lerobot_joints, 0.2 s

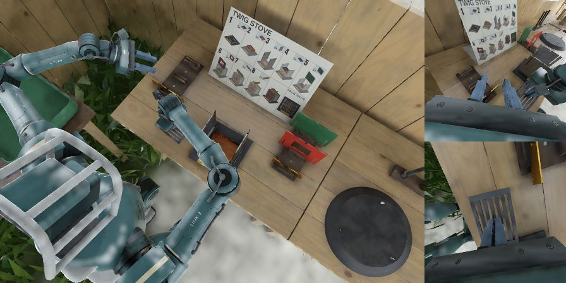R joints 93 -7 -98 78 -84 76 -13, 402 146 80, 0 11 -99, 99 14 2, 3. L joints 113 91 -104 119 -74 44 -15, 469 309 235, 64 -51 -57, -63 -78 -1, 34. Torso joints 357. Base. Camera 227 -252 1122, 22 22 -95, 73 -68 1
{"right_j1.pos": 93.3, "right_j2.pos": -7.1, "right_j3.pos": -98.4, "right_j4.pos": 78.4, "right_j5.pos": -84.4, "right_j6.pos": 75.9, "right_j7.pos": -13.3, "right_grip.pos": 3, "left_j1.pos": 112.7, "left_j2.pos": 91.2, "left_j3.pos": -104.2, "left_j4.pos": 119.4, "left_j5.pos": -74.4, "left_j6.pos": 43.5, "left_j7.pos": -15.0, "left_grip.pos": 31, "t1.pos": 357.0, "forward.pos": 0.0, "left.pos": 0.0, "turn_left.pos": 0.0}

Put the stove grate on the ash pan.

{"right_j1.pos": 99.0, "right_j2.pos": -8.0, "right_j3.pos": -94.9, "right_j4.pos": 77.7, "right_j5.pos": -80.1, "right_j6.pos": 83.6, "right_j7.pos": -16.7, "right_grip.pos": 0, "left_j1.pos": 112.7, "left_j2.pos": 91.2, "left_j3.pos": -104.2, "left_j4.pos": 119.4, "left_j5.pos": -74.5, "left_j6.pos": 43.5, "left_j7.pos": -15.0, "left_grip.pos": 31, "t1.pos": 357.1, "forward.pos": 0.1, "left.pos": -0.1, "turn_left.pos": 0.0}
